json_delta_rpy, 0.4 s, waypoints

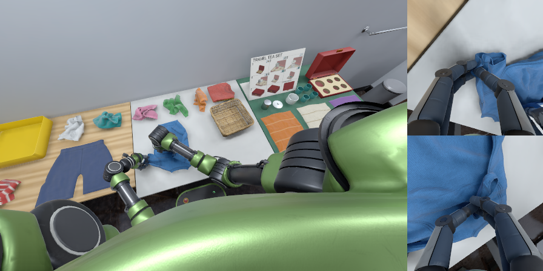R 426 92 834, -9 -36 -93, -29 -88 37, 0, tips 0 -2 144, 12 -1 145, -12 5 148. L 405 272 805, 13 -11 -98, 67 -72 17, 0, tips 0 5 146, 12 -5 147, -12 -7 148. Base. Camera 92 -15 1658, 42 -12 -90, -27 -96 0

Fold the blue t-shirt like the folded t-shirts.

{"right": {"position": {"x": 0.1, "y": 14.3, "z": -25.8}, "rotation": {"roll": -2.6, "pitch": 0.1, "yaw": -1.8}, "thumb": {"thumb_x": 0.0, "thumb_y": 23.9, "thumb_z": -15.5}, "index": {"index_x": 0.0, "index_y": -19.3, "index_z": -11.7}, "middle": {"middle_x": 0.0, "middle_y": -26.2, "middle_z": -14.9}}, "left": {"position": {"x": 0.0, "y": 0.1, "z": -0.1}, "thumb": {"thumb_x": 0.0, "thumb_y": -30.8, "thumb_z": -20.4}, "index": {"index_x": 0.0, "index_y": 22.5, "index_z": -13.0}, "middle": {"middle_x": 0.0, "middle_y": 25.8, "middle_z": -13.8}}}
